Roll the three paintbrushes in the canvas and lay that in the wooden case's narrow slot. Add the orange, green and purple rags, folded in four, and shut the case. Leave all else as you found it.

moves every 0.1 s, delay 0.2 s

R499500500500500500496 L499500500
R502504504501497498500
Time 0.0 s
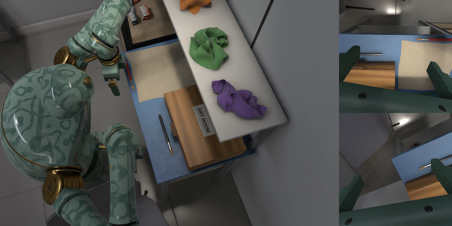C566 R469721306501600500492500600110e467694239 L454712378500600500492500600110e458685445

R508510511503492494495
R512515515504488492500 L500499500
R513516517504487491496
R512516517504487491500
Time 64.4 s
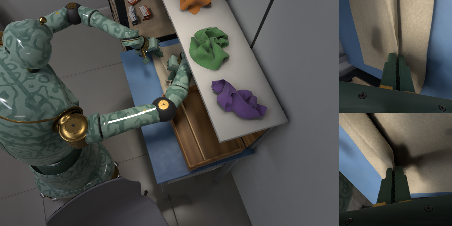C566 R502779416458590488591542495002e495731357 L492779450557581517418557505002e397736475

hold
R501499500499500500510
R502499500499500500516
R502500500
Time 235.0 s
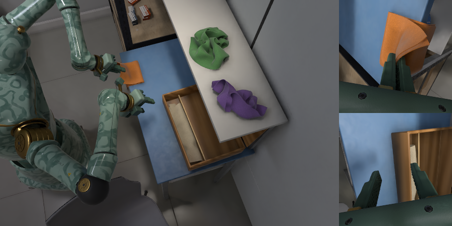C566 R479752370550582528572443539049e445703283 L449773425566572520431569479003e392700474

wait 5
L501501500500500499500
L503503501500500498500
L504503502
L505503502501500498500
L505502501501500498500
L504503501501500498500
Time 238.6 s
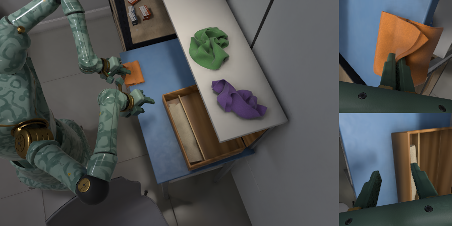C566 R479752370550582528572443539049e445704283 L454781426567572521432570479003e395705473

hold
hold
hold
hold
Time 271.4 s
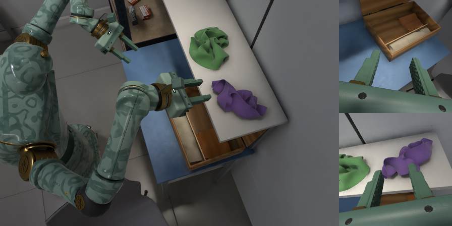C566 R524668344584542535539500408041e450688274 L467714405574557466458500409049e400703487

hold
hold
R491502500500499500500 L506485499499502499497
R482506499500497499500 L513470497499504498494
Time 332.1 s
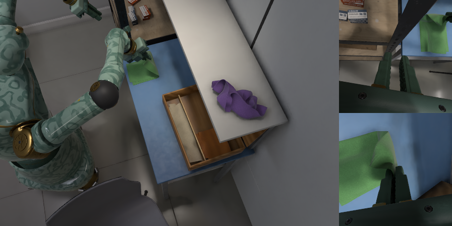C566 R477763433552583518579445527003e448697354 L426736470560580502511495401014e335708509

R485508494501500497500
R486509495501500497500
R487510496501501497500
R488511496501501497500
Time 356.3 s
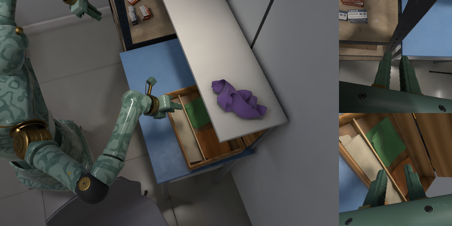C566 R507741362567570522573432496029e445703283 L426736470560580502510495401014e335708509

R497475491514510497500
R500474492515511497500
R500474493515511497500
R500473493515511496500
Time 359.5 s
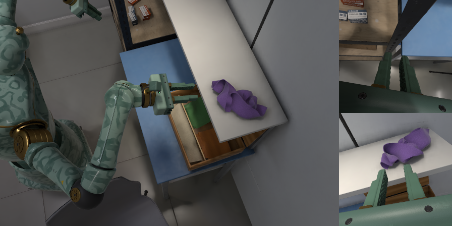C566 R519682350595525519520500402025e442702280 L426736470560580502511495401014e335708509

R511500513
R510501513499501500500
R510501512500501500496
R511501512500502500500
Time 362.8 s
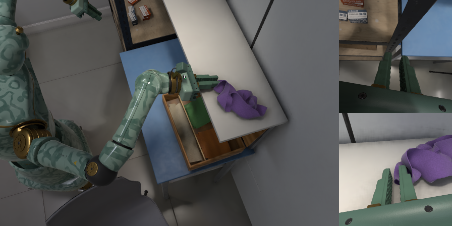C566 R538690363597520516520479404013e450701295 L426736470560580502511495401014e335708509

R499500500502501500497
R500500500502501500500
R500500500501500501497
R500501500502500501500
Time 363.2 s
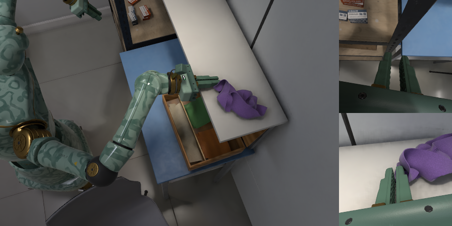C566 R538690363597519515519482403004e451702295 L426736470560580502511495401014e335708509

hold
R500501500502501501500
hold
R499501500501500500500
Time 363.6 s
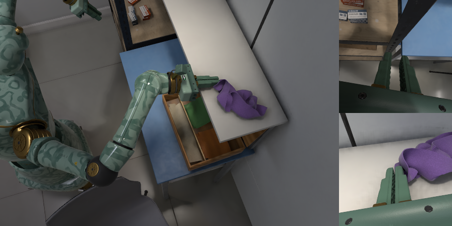C566 R538690363597519516519485403002e451702295 L426736470560580502511495401014e335708509

hold
R500501500
hold
hold
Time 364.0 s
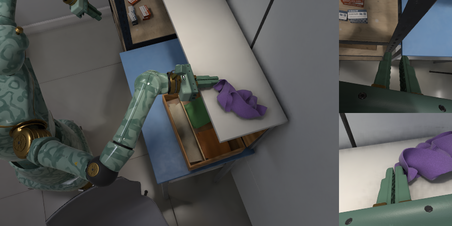C566 R538690363597518516518486403002e451702295 L426736470560580502511495401014e335708509

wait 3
R498495500501500503500
R496489500502499505500
R494484500502499506500
R494483500502499506500
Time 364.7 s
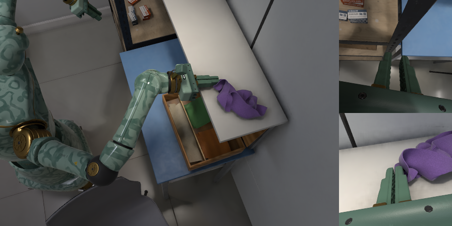C566 R538689363597520516519487403002e451702295 L426736470560580502511495401014e335708509

R494483501503499505500
R494484500503499505500
R492485500502500504500
R489485499501500503500
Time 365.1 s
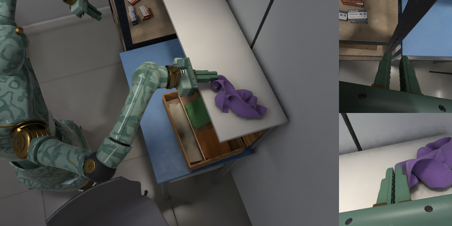C566 R536683364594528518521492403002e450698297 L426736470560580502511495401014e335708509

R487487499501499503500
R487487499501499503500
R487488499501499503500
R487487500502499503500
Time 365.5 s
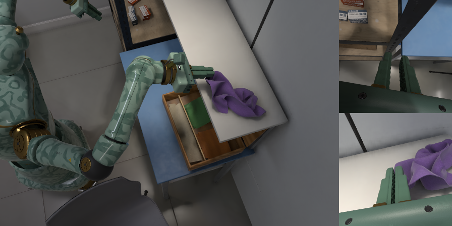C566 R532677363593532520522495403002e448694298 L426736470560580502511495401014e335708509

R487488500
R487487499501499502500
R486487500501499503500
R487487500501499503500
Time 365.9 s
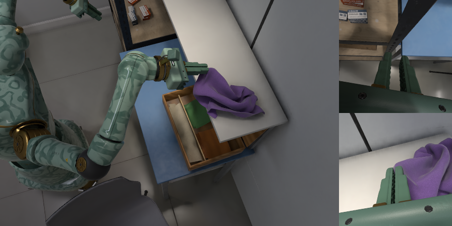C566 R526672363591535521524498403002e447691298 L426736470560580502511495401014e335708509

R492492500501500502500
hold
hold
hold
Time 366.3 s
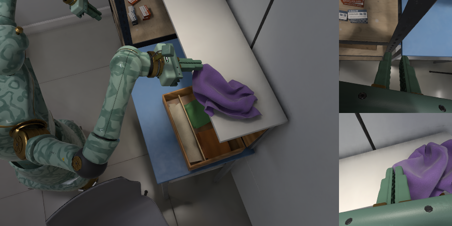C566 R522668363590538523524500403002e445689298 L426736470560580502511495401014e335708509

R499499499
hold
R499499499
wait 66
R494498500500499500500 L504493489500503496503
R488497501 L510487478500505493506
R485496502500498500500 L512484472500507491500
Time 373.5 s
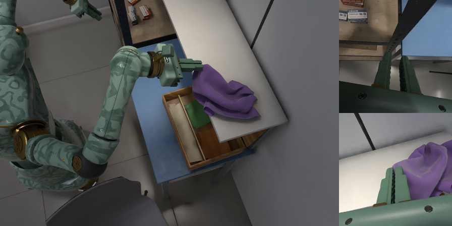C566 R522668363590538522524500403002e445688298 L426736470560580502511495401014e335708509

R486497502500498500500 L512484471500507491509
R486497503500498500500 L512484472500507491500
R486496503500498500500 L512484472500507491504
R486497503500498500500e495495496 L512484472500507491500e513493496
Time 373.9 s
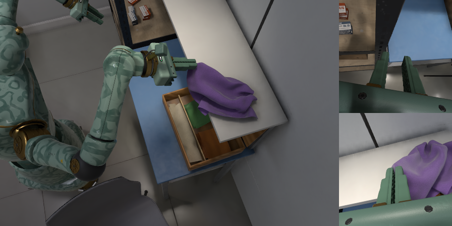C566 R517667364589538525527500404002e444688296 L430730460568573497501494400023e340707508

R486497503500498500500 L512484472500507491500
R485497502501498500500 L512483473500507491500
R486497502501498500500 L512484472500507491504
R486497502500498500500 L513485471499507491500
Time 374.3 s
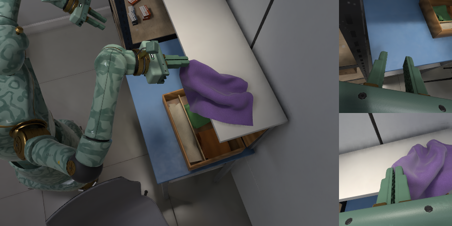C566 R512666366589537527529499404002e442686295 L435724448576564490491495401027e346704506

R486496502 L513486469498507492500
R486496503500498500500 L514487469498507492500
R486496503 L514487469498507492503e520496491
R486497503500498501500 L514487468498507492500
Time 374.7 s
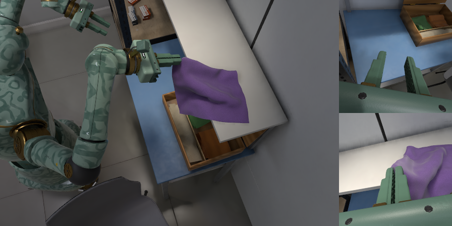C566 R506665366588537529531500405002e441686293 L441718436582554481480495402031e354703503

R487497502500498501500 L514486468498506491500
R491498501 L514487469498506491500
L513487469499507492503
L514487469499507492500
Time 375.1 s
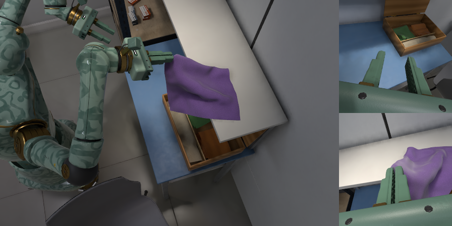C566 R501664368587538531534500406002e440685293 L447712423585544472471495404034e363701499

L513486469498507492500
L513486468498507492500e521501486
Re502502501 L513487468498506492500e520500483
L513487468498506491500e521502484
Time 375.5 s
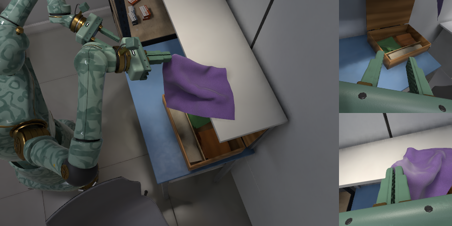C566 R500664368587538532534500406002e440685293 L453707410586534463461497408037e373702493

L513488471498506492503
L508491482499504495500
L501496493
hold
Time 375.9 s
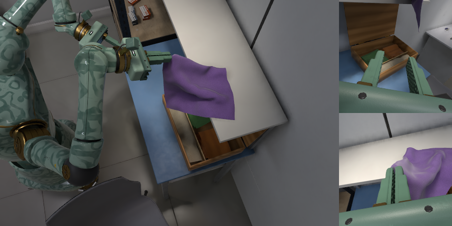C566 R500664368587538532534500406002e440685293 L459702397586523454453499412040e382703486

hold
hold
hold
hold
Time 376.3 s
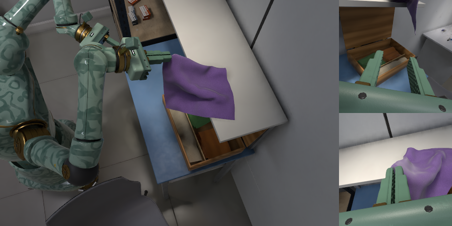C566 R500664368587538532534500406002e440685293 L459701395586521453452500412040e383703485

hold
R498496505500499499500
R497494510500498499500
R497493512500497500500
R497493512500497500500
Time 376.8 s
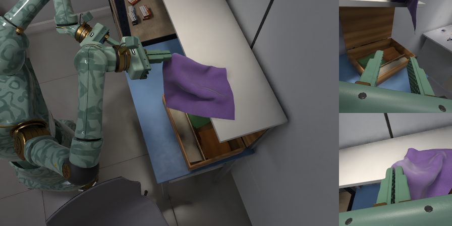C566 R500663369587537532535500406002e440685293 L459701395586521453452500412040e383703485

R497493511500497500500
R497493512
R497494512501498500500
R497494512501497500500
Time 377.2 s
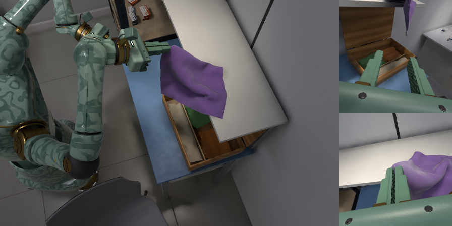C566 R499661374586538536538500408002e441683297 L459701395586521453452500412040e383703485

R498494511500497500500
R497493511500497499500
R497493512
R497493512500498500500
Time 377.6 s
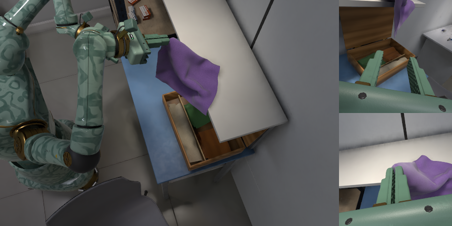C566 R498659379584538539542500409002e441682301 L459701395586521453452500412040e383703485

R497493512500497500500
R497494511500497500500
R498496506
hold
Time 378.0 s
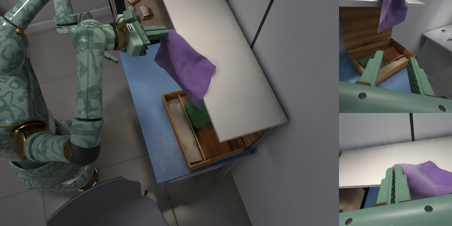C566 R497656384583537542545500411002e441680305 L459701395586521453452500412040e383703485

hold
hold
hold
hold
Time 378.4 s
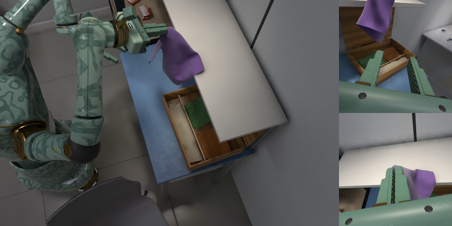C566 R497656385583538542545500411002e441679307 L459701395586521453452500412040e383703485

hold
hold
hold
hold
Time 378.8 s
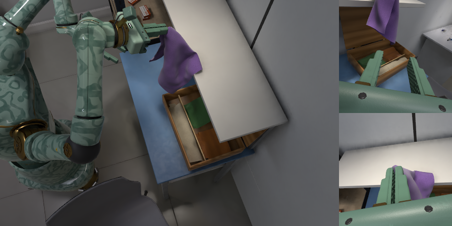C566 R497656385583537542545500411002e441679306 L459701395586521453452500412040e383703485

hold
hold
hold
hold
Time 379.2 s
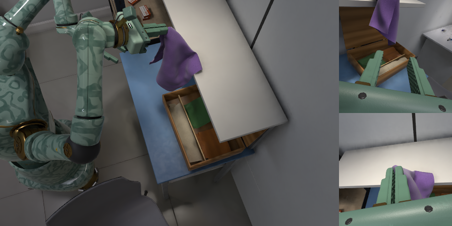C566 R497656385583537542545500411002e441679306 L459701395586521453452500412040e383703485

hold
hold
hold
hold
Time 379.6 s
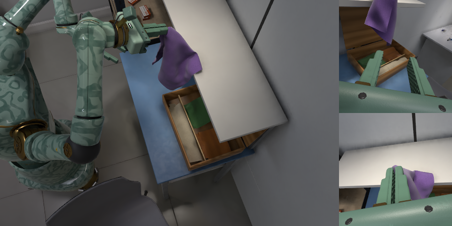C566 R497656385583537542545500411002e441679306 L459701395586521453452500412040e383703485

hold
hold
hold
hold
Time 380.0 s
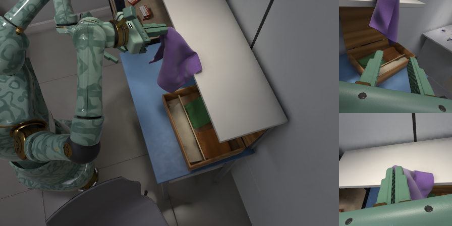C566 R497656385583537542545500411002e441679306 L459701395586521453452500412040e383703485

hold
hold
hold
hold
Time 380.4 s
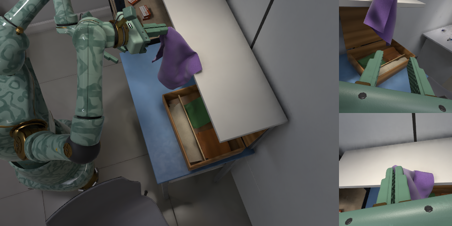C566 R497656385583537542545500411002e441679306 L459701395586521453452500412040e383703485

hold
hold
hold
hold
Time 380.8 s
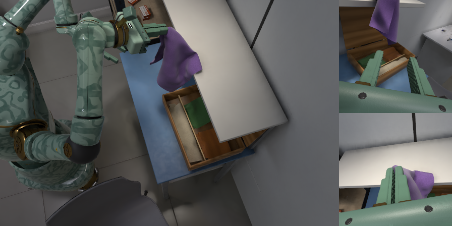C566 R497656385583537542545500411002e441679306 L459701395586521453452500412040e383703485

hold
hold
hold
hold
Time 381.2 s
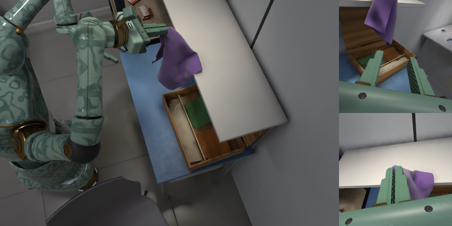C566 R497656385583537542545500411002e441679306 L459701395586521453452500412040e383703485

hold
hold
hold
hold
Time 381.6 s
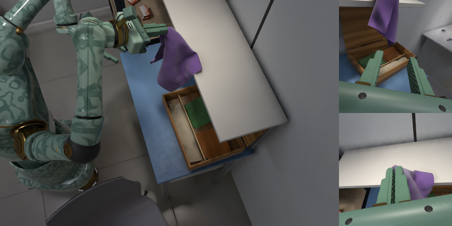C566 R497656385583537542545500411002e441679306 L459701395586521453452500412040e383703485

hold
hold
hold
hold
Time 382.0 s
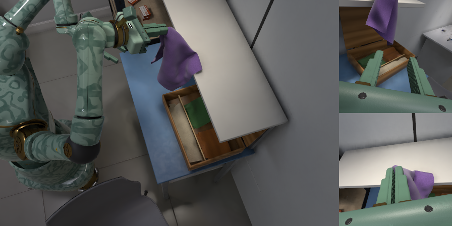C566 R497656385583537542545500411002e441679306 L459701395586521453452500412040e383703485

hold
hold
hold
hold
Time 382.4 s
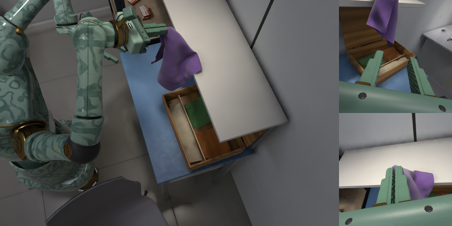C566 R497656385583537542545500411002e441679306 L459701395586521453452500412040e383703485

hold
hold
hold
hold
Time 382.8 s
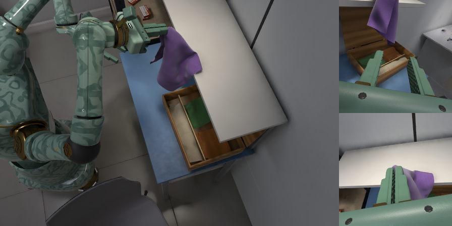C566 R497656385583537542545500411002e441679306 L459701395586521453452500412040e383703485

hold
hold
hold
hold
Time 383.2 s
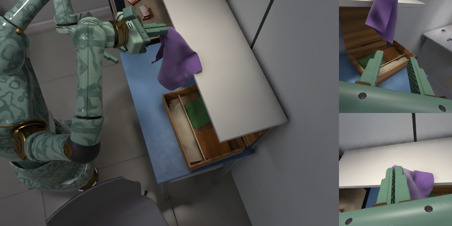C566 R497656385583537542545500411002e441679306 L459701395586521453452500412040e383703485

hold
hold
hold
hold
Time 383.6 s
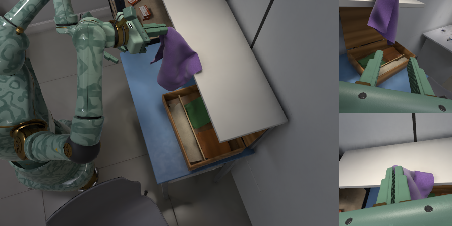C566 R497656385583537542545500411002e441679306 L459701395586521453452500412040e383703485

L506499499502497501500
L513498497505494501500
L516498495507492502500
L516498496507491502500
L515498497506491502500
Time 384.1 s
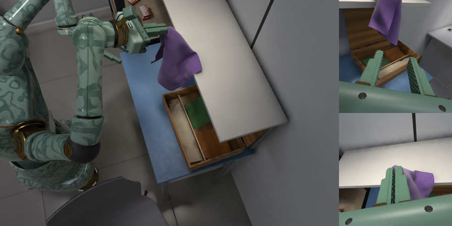C566 R497656386583538542545500411002e441679306 L463701394588524459457503410040e384700483

L515499497506492502500
L515499496506492502500
L516498496506491502500
L515497496507491503500
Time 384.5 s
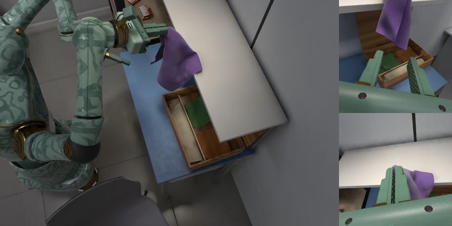C566 R497656385583537542545500411002e441679306 L470700393591531472468511406040e387693473

L515497497507492503500
L515497497506492502500
R499499500 L514498497505492502500
L508498497504495501500
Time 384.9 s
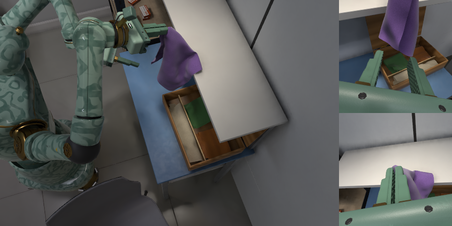C566 R497655385583537542545500411002e441679306 L477700391592536487479518404040e390687462

hold
hold
hold
L499500500
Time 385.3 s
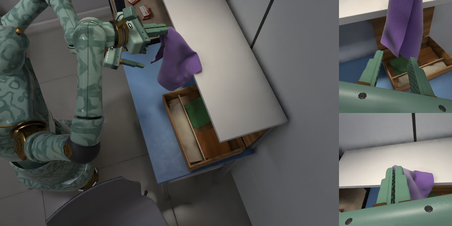C566 R497655385583537542545500411002e441679306 L480699391592538494484523404040e391685455

hold
hold
hold
hold
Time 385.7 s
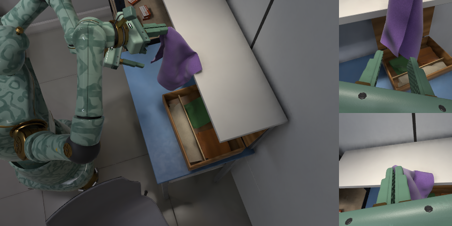C566 R497655385583537542545500411002e441679306 L480699391592538494484523404040e391685455

hold
hold
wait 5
L505501499
L510503498
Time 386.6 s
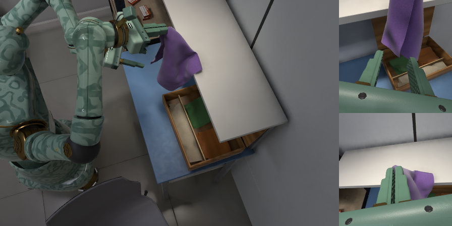C566 R497655385583537542545500411002e441679306 L480699391592538494484522404040e391685455

L513505498
L512504498
L512504498
L512504498
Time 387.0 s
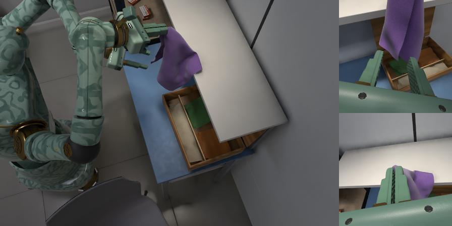C566 R497656385583538542545500411002e441679306 L483701390592538494484522404040e393686454

L512504498
L511504498
L507502499
hold
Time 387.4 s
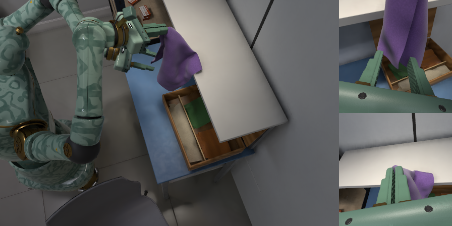C566 R497655385583538542545500411002e441679306 L489703389592538494484522404040e396689451

hold
hold
hold
hold
L499499500500500500492
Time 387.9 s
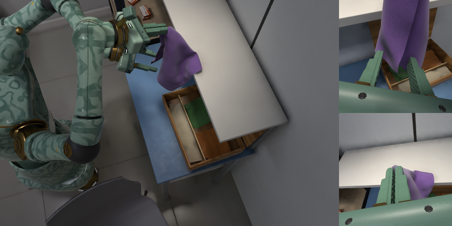C566 R497655385583537542545500411002e441679306 L491703389592538494484522404040e396690450

hold
hold
hold
L499499500500500500492
L499499501
